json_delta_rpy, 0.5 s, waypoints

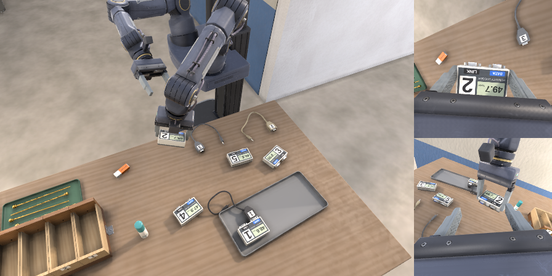R 396 409 1068, -6 94 -33, 92 18 35, 81. L 424 547 987, 14 -20 -97, -86 46 -22, 89. Camera 577 1083 1665, -29 -54 -79, -88 48 0

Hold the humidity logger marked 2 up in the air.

{"right": {"position": {"x": 0.5, "y": 0.0, "z": -0.1}}, "left": {"position": {"x": -20.9, "y": -8.6, "z": 19.7}, "rotation": {"roll": 4.2, "pitch": 0.1, "yaw": -22.1}, "grip": 0.72}}
